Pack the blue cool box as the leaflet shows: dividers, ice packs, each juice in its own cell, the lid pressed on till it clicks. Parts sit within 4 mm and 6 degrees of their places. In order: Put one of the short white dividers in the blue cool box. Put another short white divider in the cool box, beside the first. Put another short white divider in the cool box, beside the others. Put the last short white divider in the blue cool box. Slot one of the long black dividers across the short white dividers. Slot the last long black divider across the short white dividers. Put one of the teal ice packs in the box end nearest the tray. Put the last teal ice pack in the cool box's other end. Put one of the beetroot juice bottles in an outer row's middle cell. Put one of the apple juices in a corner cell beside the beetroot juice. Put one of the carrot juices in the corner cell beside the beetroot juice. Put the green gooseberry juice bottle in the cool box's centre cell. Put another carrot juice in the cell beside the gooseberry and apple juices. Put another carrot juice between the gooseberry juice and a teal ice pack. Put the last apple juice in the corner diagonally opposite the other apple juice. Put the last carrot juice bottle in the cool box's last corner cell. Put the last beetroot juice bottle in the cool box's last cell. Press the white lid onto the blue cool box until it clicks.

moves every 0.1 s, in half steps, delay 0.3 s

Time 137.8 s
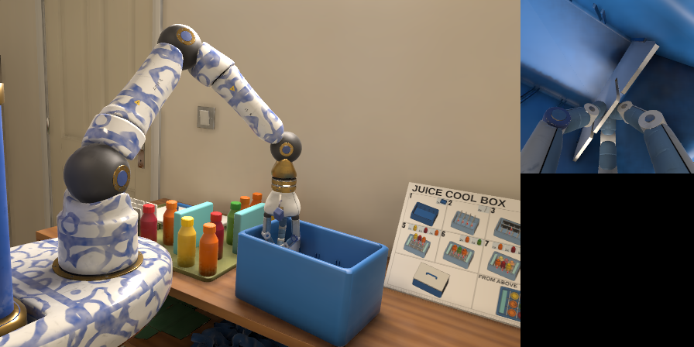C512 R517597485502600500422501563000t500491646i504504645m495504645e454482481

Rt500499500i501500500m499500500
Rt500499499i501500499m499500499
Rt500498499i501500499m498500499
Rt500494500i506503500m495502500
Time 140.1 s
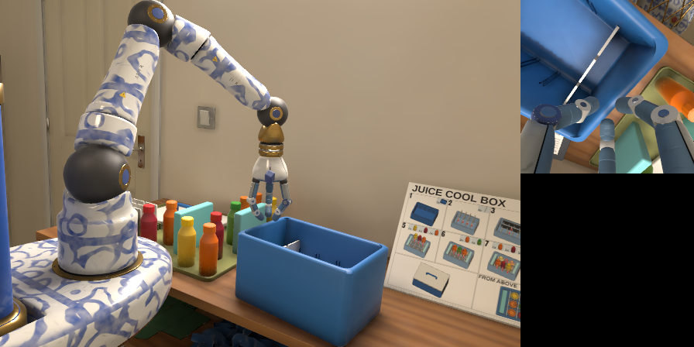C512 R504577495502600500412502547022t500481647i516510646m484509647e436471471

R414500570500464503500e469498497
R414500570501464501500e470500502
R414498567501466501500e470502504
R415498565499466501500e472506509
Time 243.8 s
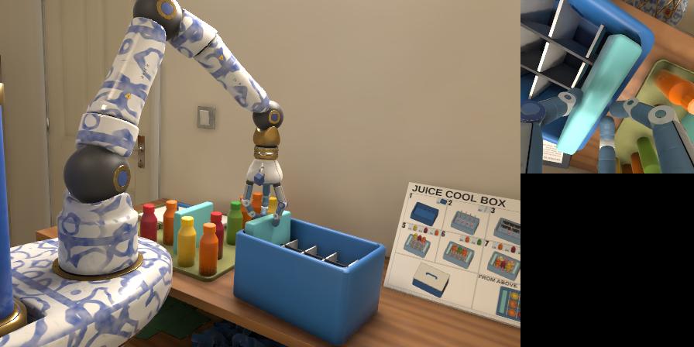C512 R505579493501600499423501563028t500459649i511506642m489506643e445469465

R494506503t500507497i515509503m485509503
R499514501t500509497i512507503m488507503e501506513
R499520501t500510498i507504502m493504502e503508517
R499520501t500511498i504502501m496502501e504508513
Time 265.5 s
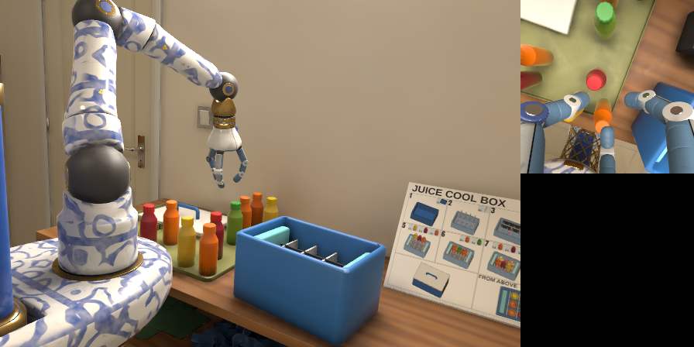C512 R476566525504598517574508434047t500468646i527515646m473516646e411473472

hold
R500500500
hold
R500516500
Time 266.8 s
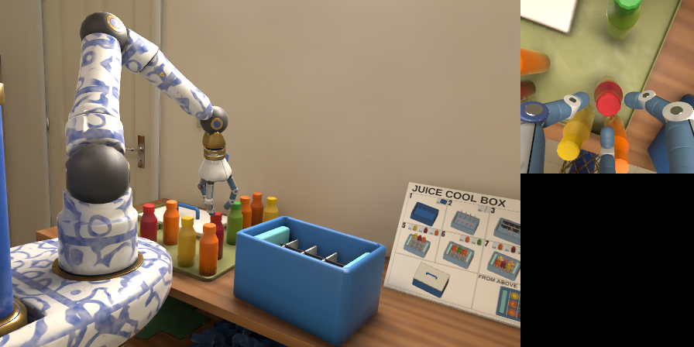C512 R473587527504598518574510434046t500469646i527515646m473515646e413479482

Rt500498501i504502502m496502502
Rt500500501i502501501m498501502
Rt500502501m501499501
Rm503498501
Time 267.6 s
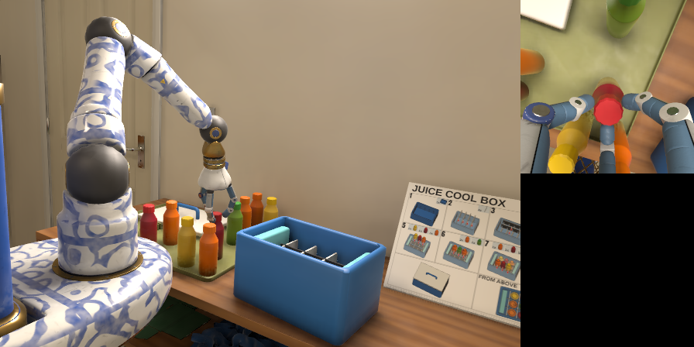C512 R473591527504598519574510434034t500476646i524514646m480512647e414480483

Rt500511495i485491494m514491493
Rt500520490i475486487m523486485
Rt500523488i473484484m526484481
Rt500519491i478487488m522487486
Ri479486488
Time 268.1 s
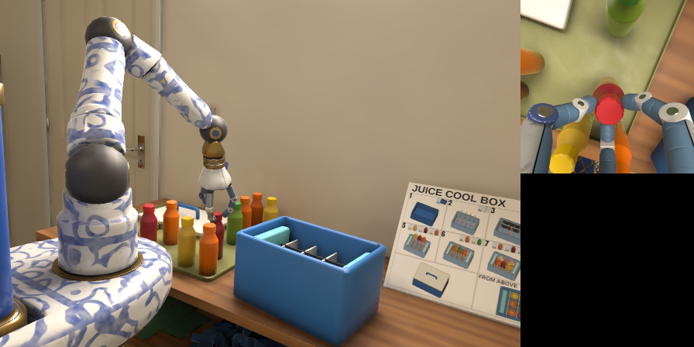C512 R473591527504598519574510434029t500478646i522513646m483510646e414480483

hold
hold
R500478500
R500454500e484486479
R500434500
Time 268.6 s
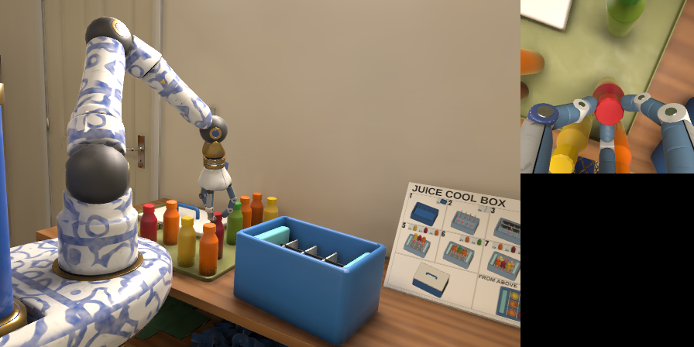C512 R473591527504598519574510434028t500479646i522513646m483510646e414480483

R500420500t500520490i477485487m523487485
R500408500t500522488i474483484m526485482
R500400500t500525486i471481481m529483479
R500396500t500526486i470481480m530482478e489480460
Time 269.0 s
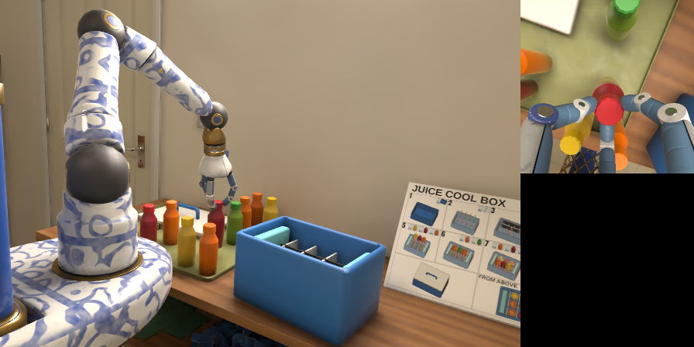C512 R473577527504598519574510434028t500479646i522513646m483510646e411475476

R506398497
R528416483500506500500
R554438466500512500500
R571464454499514501500
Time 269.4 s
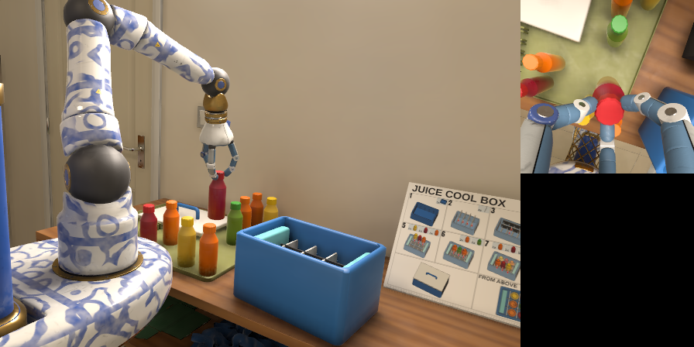C512 R473555527504598519574510434027t500479646i522513646m484510646e409470466

R580486447497516500500
R586498445499516499500
R587498443500516500500
R586498445500518500500e544506524
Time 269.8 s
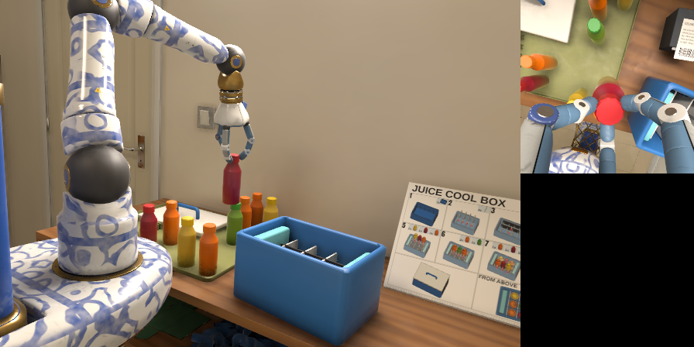C512 R488546517505598518567510426027t500479646i522513646m484510646e416468465

R586498445499518499500
R585498446499516499500
R585496443499516499500i470480479m529482478
R586496442500518497500
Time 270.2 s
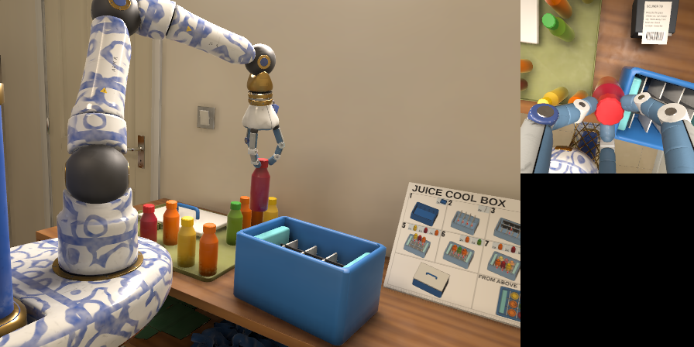C512 R507546505507598517557510418027t500479646i522513646m484510646e426469469

R586498445501518499500
R585498446501516499500
R580498447500516497500e562526517
R566496456500514497500
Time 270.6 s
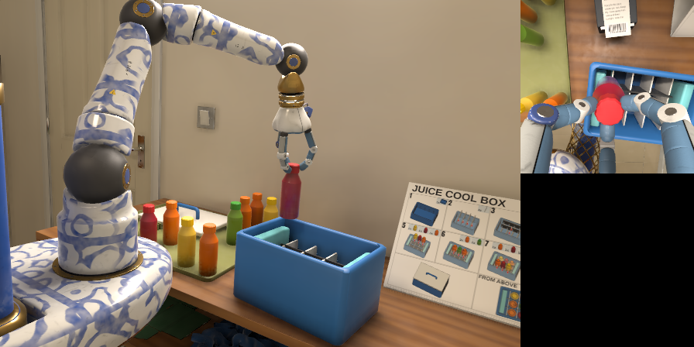C512 R526546492509598516546510412027t500479646i522513646m484509646e440472473

R545498469501510499500
R523498483
R506498494499502499500
R500498500
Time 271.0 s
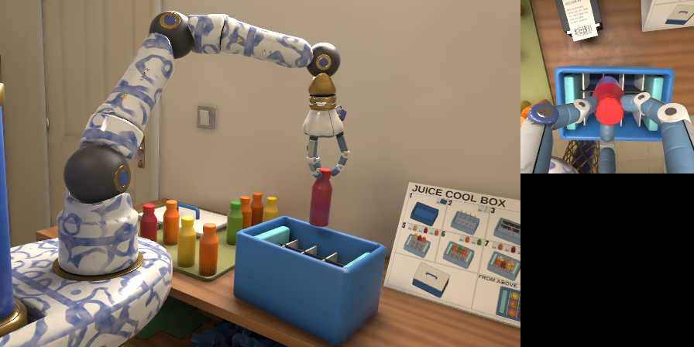C512 R541546482511598515536510407027t500479646i522513646m484509646e452477475

hold
R500502500
R497520500
R494540500499500499500
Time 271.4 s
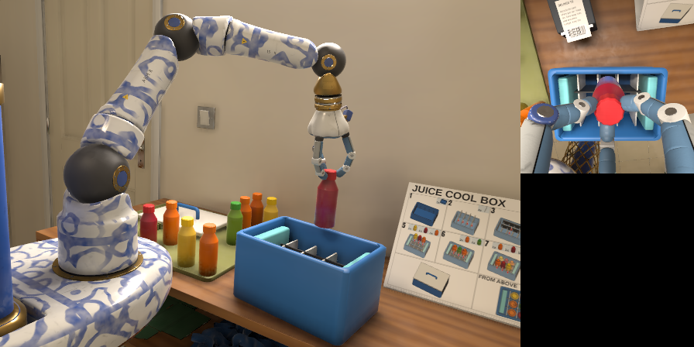C512 R542546481511598515536510407027t500479646i522513646m484509646e453477475

R497554500
R499562501
R500550500
R499534499i471479479
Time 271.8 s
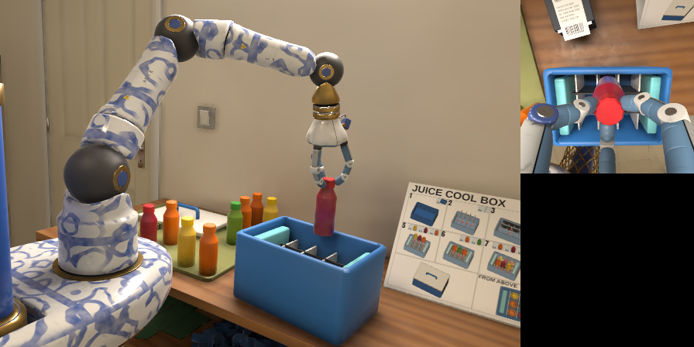C512 R541554482512598514536509407027t500479646i522513646m484509646e453478476

R499526499
R499524499
R500514500
hold
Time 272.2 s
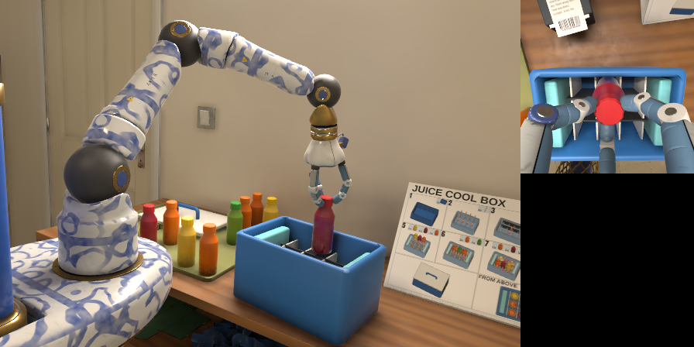C512 R541564481512598514536509407027t500479646i522512646m484509646e455480478

hold
R500522500
R500548500e514520517
R501564499
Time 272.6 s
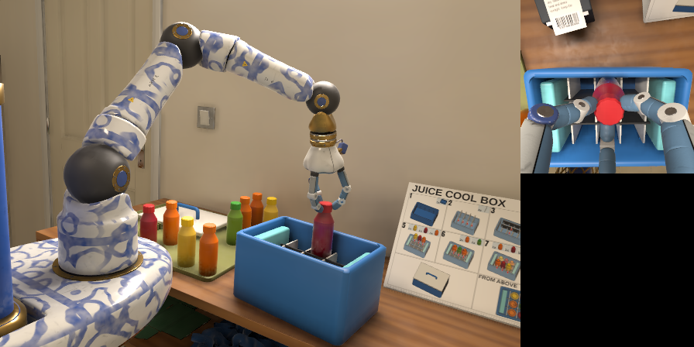C512 R541566481512598514536509407027t500479646i522512646m484509646e455481479

R499570499m528481478
R500562497500498500500
R501546499
R500532500500500500500
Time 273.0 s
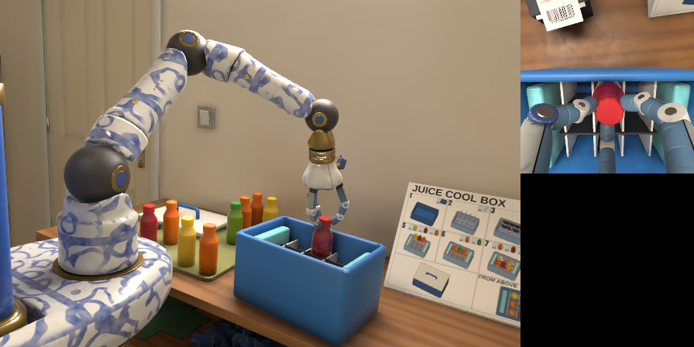C512 R541579481512598514536509407027t500479646i522512646m484509646e459486482

R497522500t500520490i477484486m522485485
Rt500507497i492494496m508495496
R500500500t500499500i501500500m499500500
Rt500499500i501500500m499501500
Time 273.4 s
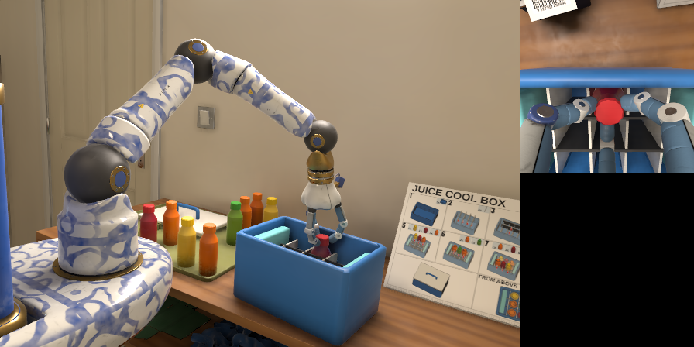C512 R541588481511598514536509407027t500479646i522512646m484509646e462489483

Rt500499500i501501500m499501500
Rt500498500i501501500m499501500
Ri502501500m498501500
Ri501500500
Rt500499500m497501500
Rt500498500i499500500m496502500
R501498501i498499500
hold
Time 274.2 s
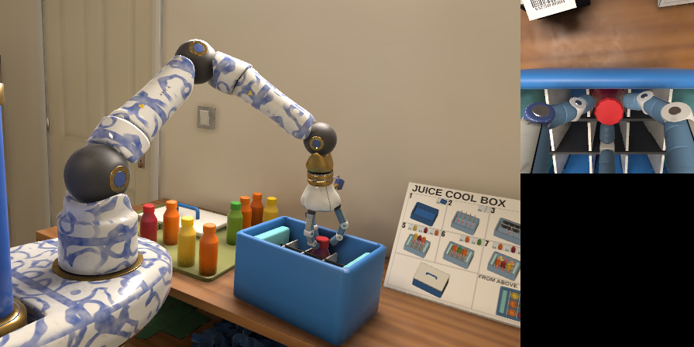C512 R541588481511598514536509407035t500475646i525514646m480511646e462489483

Rt500499500
hold
hold
R500480500
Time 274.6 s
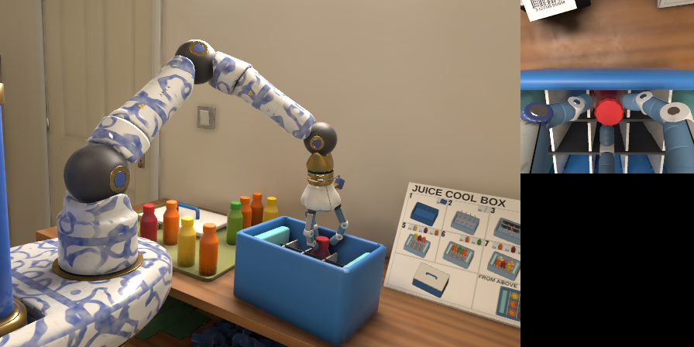C512 R541588482511598514536509407038t500473646i524514646m476513646e462489484

R497460503
R494448520500502500500
R489450542501504501500t500497500i503502500m497502500
R480466568501506501500t500496500i504502500m496502500e466500520
R475484588504508501500e465510530
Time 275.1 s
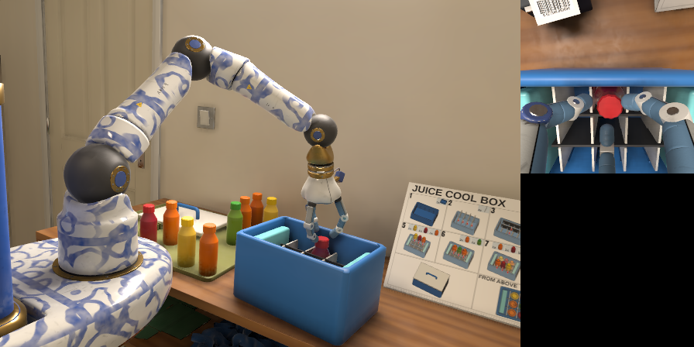C512 R541580483512598514536509407038t500472646i524514646m476513646e459486482

R473492598504508501500
R472494596504508501500
R472492596504508501500
R472492596504506501500
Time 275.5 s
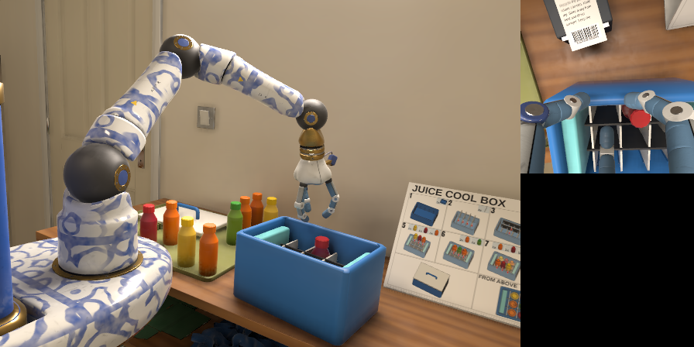C512 R536575502511598515530511405046t500469646i527515646m473515646e452487488

R472492596506506503500
R472492596506508503500
R473494595504508501500e483530526
R472494596506508500500e486532526
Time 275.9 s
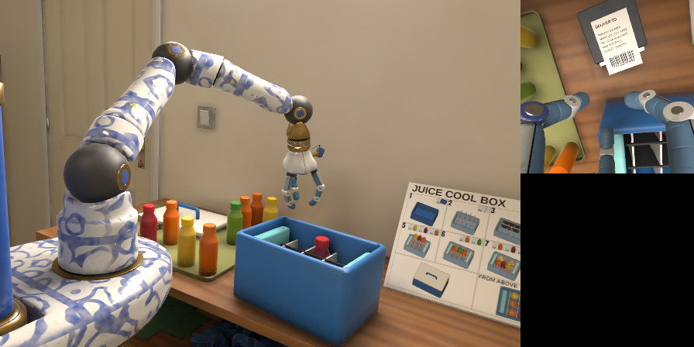C512 R530574523511598517525514404047t500469646i527516646m473515646e446491493

R472492596507508501500e492530523
R472492596506508503500
R473492595504506501500
R473492595504506501500
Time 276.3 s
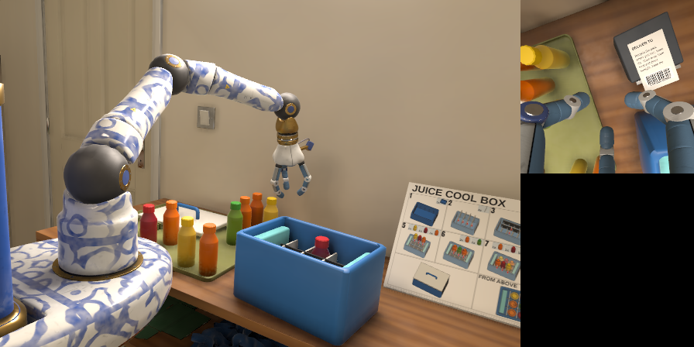C512 R524572545511597519518517403047t500469646i527516646m473515646e444498499

R473494595507508501500
R475494593507508501500
R479494575506506503500
R486496554
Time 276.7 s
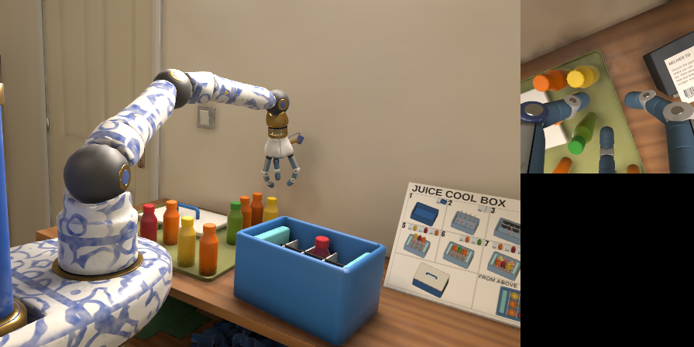C512 R518571566512597521512520403047t500469646i527516646m473515646e446507503

R493496527
R499498507503500500500
R501498501
hold
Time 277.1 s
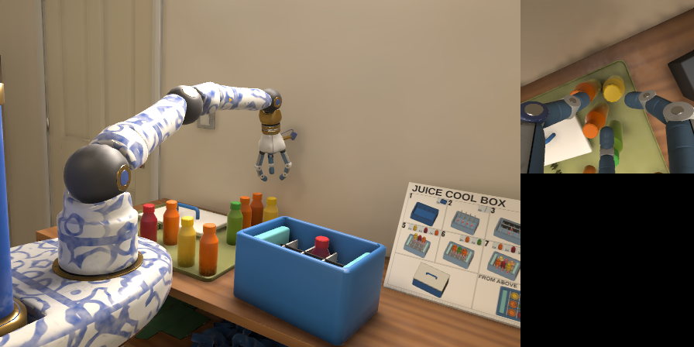C512 R515570579511597522509521403047t500469646i527516646m473515646e452514505

hold
R500520497
R500544497
R501558499
